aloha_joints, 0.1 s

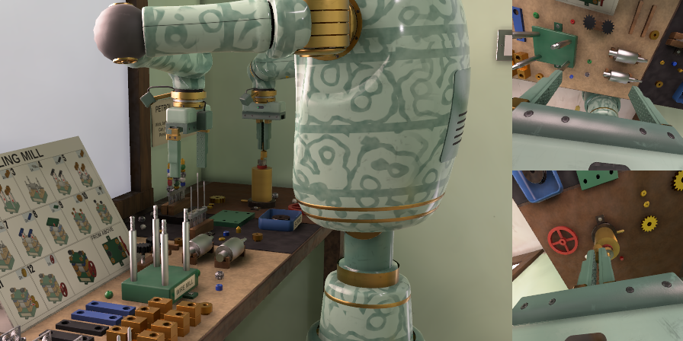R joints 42 73 -48 99 107 -102 144, 405 -454 179, 0 0 -100, 100 0 0, 6. L joints 92 35 -102 124 109 -96 120, 346 118 220, 1 1 -100, 2 -100 -1, 110. Torso joints 411. Base. Camera -319 1424 491, 36 -91 -19, -93 -37 1
[1.598, 0.617, -1.785, 2.171, 1.907, -1.681, 2.100, 1.00, 0.732, 1.269, -0.831, 1.731, 1.865, -1.776, 2.506, 0.06, 0.411, 0.000, 0.000, 0.000]

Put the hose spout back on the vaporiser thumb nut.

[1.598, 0.617, -1.785, 2.171, 1.907, -1.681, 2.100, 1.00, 0.776, 1.259, -0.817, 1.656, 1.906, -1.829, 2.459, 0.00, 0.411, 0.000, 0.000, 0.000]
